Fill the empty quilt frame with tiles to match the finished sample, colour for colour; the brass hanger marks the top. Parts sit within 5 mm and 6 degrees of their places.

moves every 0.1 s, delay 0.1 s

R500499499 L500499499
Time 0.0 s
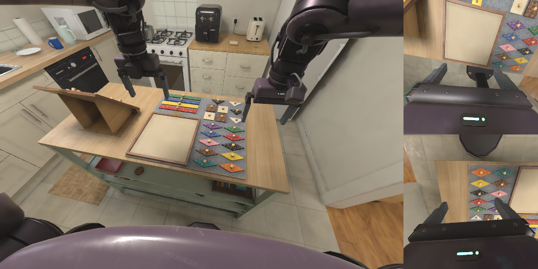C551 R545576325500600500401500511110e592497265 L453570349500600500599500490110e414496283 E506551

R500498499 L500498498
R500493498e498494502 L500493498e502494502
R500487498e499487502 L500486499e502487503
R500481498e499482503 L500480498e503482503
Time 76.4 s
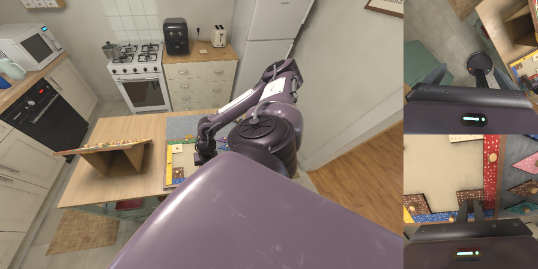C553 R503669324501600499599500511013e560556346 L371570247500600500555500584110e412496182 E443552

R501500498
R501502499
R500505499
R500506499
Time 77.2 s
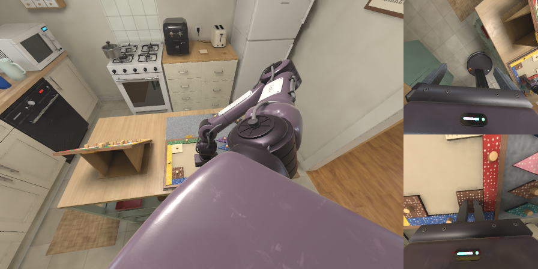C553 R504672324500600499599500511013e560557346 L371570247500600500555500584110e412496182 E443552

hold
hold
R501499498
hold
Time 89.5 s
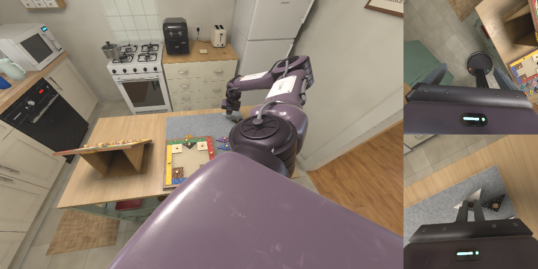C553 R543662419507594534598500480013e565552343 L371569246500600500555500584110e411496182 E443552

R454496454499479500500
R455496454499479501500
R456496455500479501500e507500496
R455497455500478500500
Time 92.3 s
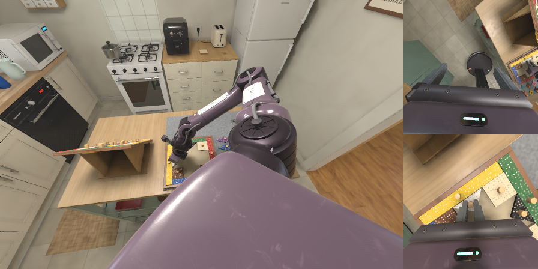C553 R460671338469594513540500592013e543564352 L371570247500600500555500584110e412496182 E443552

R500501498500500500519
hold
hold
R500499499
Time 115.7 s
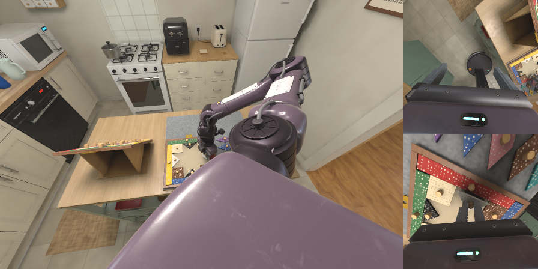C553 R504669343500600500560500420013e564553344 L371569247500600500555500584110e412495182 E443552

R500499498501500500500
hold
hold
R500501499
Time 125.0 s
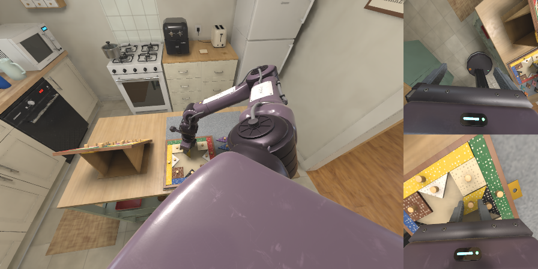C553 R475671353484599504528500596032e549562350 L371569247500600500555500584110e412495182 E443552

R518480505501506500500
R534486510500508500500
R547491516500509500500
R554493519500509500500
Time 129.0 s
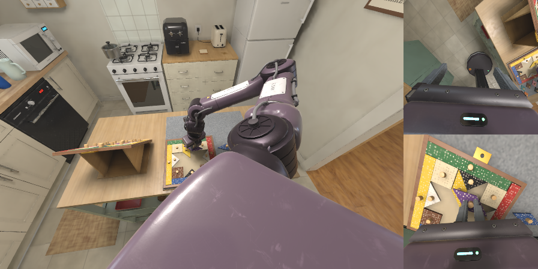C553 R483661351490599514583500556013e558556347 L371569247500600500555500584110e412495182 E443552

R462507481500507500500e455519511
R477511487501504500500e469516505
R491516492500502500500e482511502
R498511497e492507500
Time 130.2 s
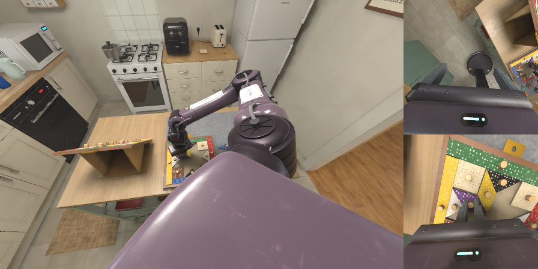C553 R469670344492599515587500549013e539566352 L371569247500600500555500584110e412495182 E443552

R500504501
hold
hold
hold
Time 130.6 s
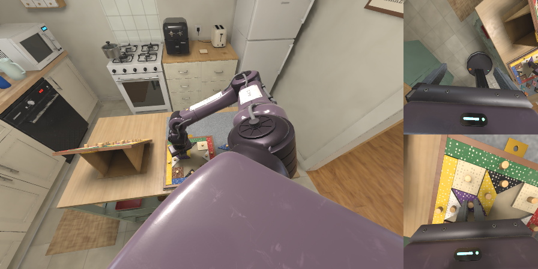C553 R469671345492599515587500549013e538567352 L371569247500600500555500584110e412495182 E443552

R501499499501500500519
hold
R500499499500500500500
R500499499
hold
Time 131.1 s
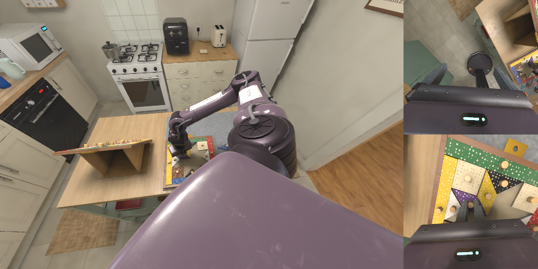C553 R469671345492598515587500549018e538567352 L371569247500600500555500584110e412495182 E443552

hold
hold
hold
R501488499
R504479500500501500500
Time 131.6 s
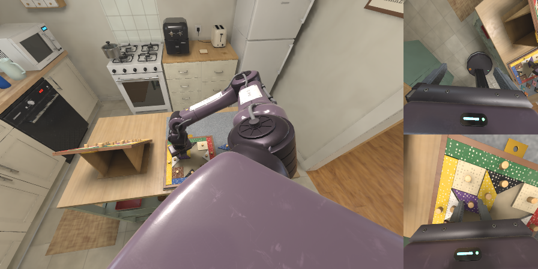C553 R469671345492599515587500549032e538567352 L371569247500600500555500584110e412495182 E443552

R519482507
R537490514500502500500
R551494518
R558495517500502500500
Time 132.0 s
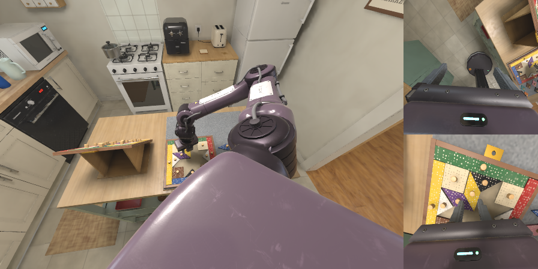C553 R480664349492598515588500547032e548561351 L372569247500600500555500584110e413495182 E443552

R559495513500502500500
R558495509500502500500
R556496504
R555497499500502500500
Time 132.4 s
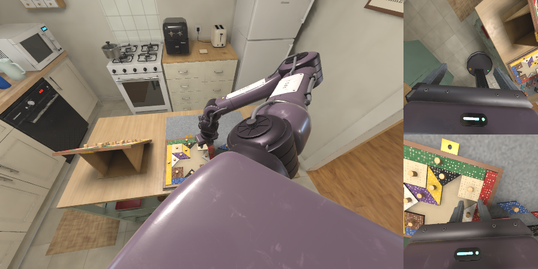C553 R505662355493598516590500544032e568549341 L371569247500600500555500584110e412495182 E443552

R554498494e527474472
R554499489500502500500e524475471
R552501485e519475473
R551502480500502500500
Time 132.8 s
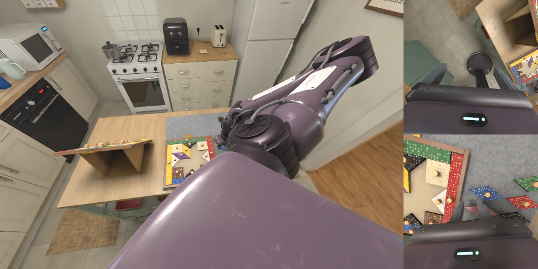C553 R529662352493599516591500542032e580537328 L371569247500600500555500584110e412495182 E443552

R550503475
R549503470501502500500e507480479
R548504465e506484480
R546505461500502501500e504488484
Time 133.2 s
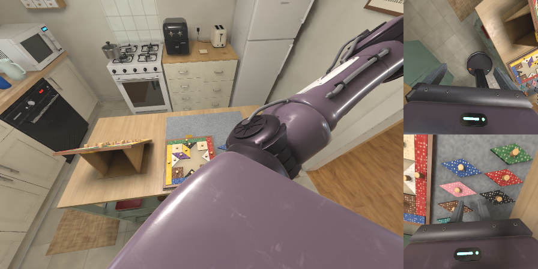C553 R551664341494598516592500539032e584527318 L371569247500600500555500584110e411495182 E443552

R541505462e503492489
R533505466500502500500e503498494
R523506473e503502497
R515505481
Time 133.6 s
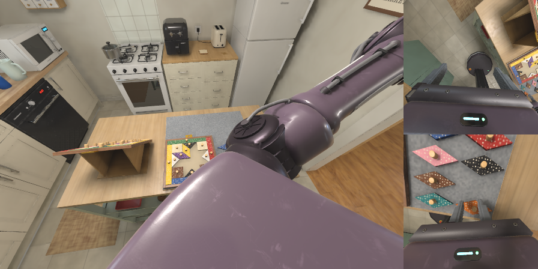C553 R567667325494598516593500537032e586523313 L371569247500600500555500584110e411496183 E443552

R508503490
hold
hold
R500499498
R500500498
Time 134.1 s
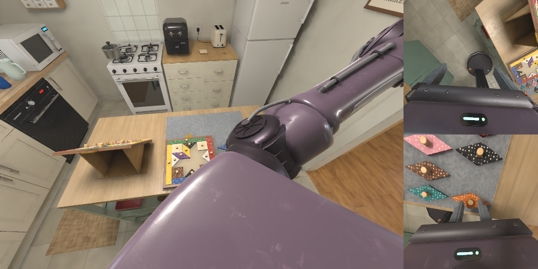C553 R570668322494598516593500537032e587524313 L371569247500600500555500584110e411496183 E443552

R500508498
R500515499500500500476
R500513500
R501507499
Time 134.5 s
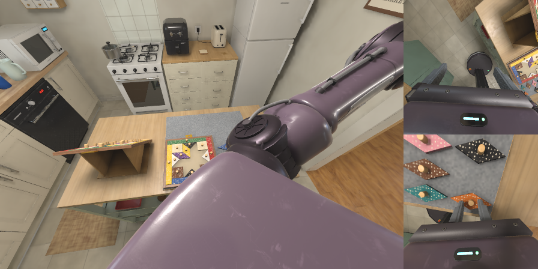C553 R570671322493598516593500537032e587528315 L371569247500600500555500584110e411496183 E443552

hold
hold
hold
hold
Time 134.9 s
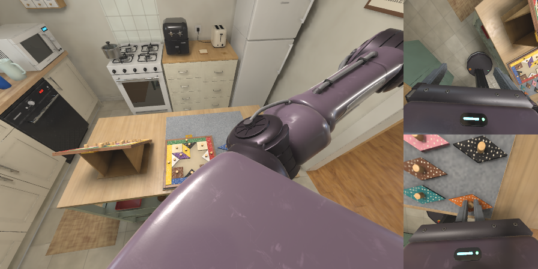C553 R570673322494599516593500537013e587530316 L371569247500600500555500584110e411496183 E443552

hold
hold
hold
R500483499
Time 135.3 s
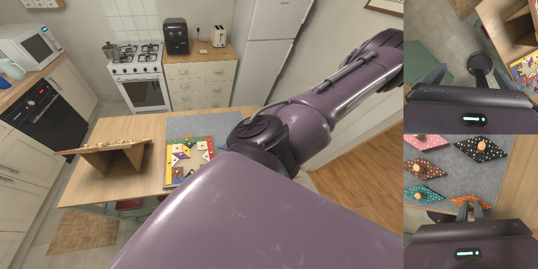C553 R570673322494599516593500537013e587530316 L371569247500600500555500584110e411496183 E443552

R498469501e498469481
R486474511501499500500e496477488
R471486523500497500500e495492502
R459493532500495500500e496503511
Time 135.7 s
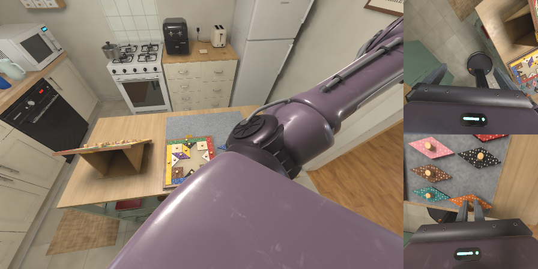C553 R567664324493598517593500537013e585521312 L371569247500600500555500584110e411496183 E443552

R452494536500494500500e496509515
R450495532500494500500e496514517
R450495526500494500500e495518519
R449495520500494500500e493521522
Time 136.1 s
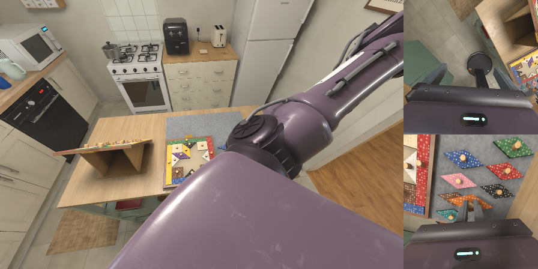C553 R548662339492599515589500545013e584524317 L371569247500600500555500584110e411496183 E443552

R449495515500494500500e490523525
R448497511501494500500e487527527
R447499507501494500500
R446500502500494500500
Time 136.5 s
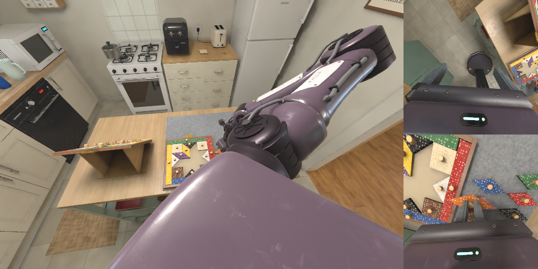C553 R525660347491598515585500553013e580534328 L371569247500600500555500584110e411495183 E443552

R446500496500494500500
R446502490500494500500
R445503486500495500500
R444503480500494500500
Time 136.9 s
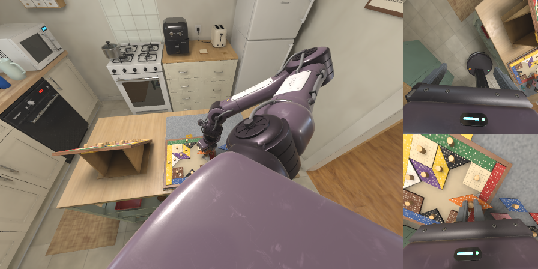C553 R501661346490599514579500561013e569547340 L371569247500600500555500584110e412495182 E443552

R446503476500494500500
R451504476500495500500
R459505478501496500500e455524512
R476511484501497500500e468516506
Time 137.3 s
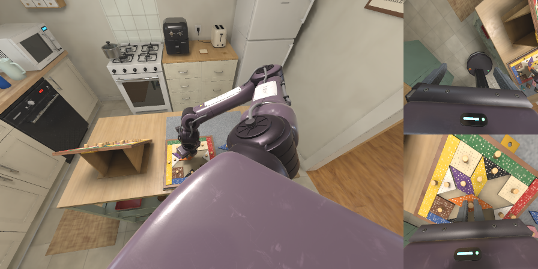C553 R477663337489599512574500567013e550562350 L371569247500600500555500584110e412495182 E443552

R490515491
R498511496
hold
hold
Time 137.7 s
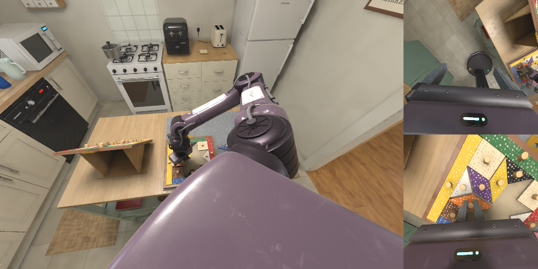C553 R470668333488598513572499569013e541568351 L372569247500600500555500584110e412495182 E443552

hold
hold
hold
hold
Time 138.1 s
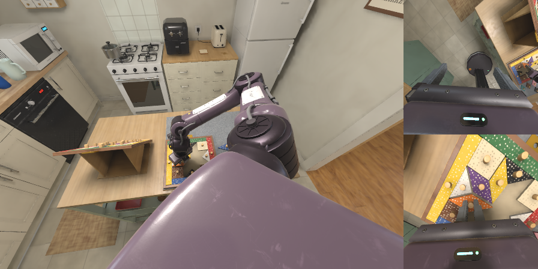C553 R470668333488598513572500569013e541568351 L371569247500600500555500584110e412495182 E443552

hold
hold
R501501500
R502503501
R502505500499500500500
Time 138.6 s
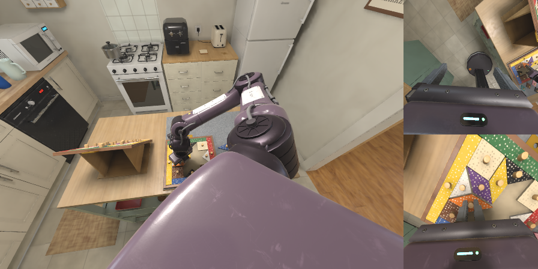C553 R470669334488598513572500569013e541568351 L371569247500600500555500584110e412495182 E443552

R501506499
R499505499
R497503500
R498502500
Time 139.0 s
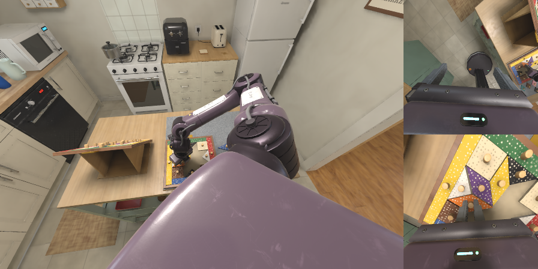C553 R470671334488599512572500569013e541569351 L371569247500600500555500584110e412495182 E443552

R499501499501500500519
R500500499
hold
hold
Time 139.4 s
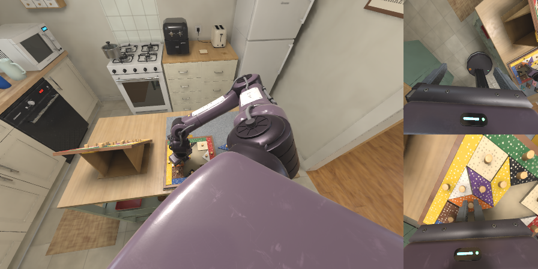C553 R469672334488599513572500569019e540569351 L371569247500600500555500584110e412495182 E443552

hold
hold
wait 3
R501489499500503500500
R504479500500507500500
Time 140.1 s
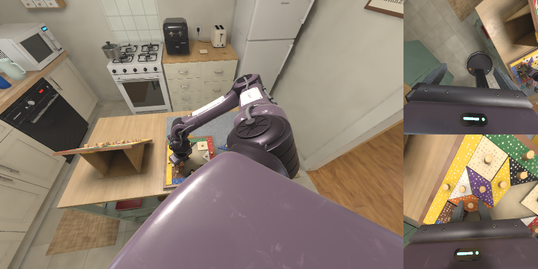C553 R469672334488599513572500569032e540569351 L371569247500600500555500584110e412495182 E443552

R516480506500511501500
R531487512500514500500
R544492516500517500500
R551493520500518500500
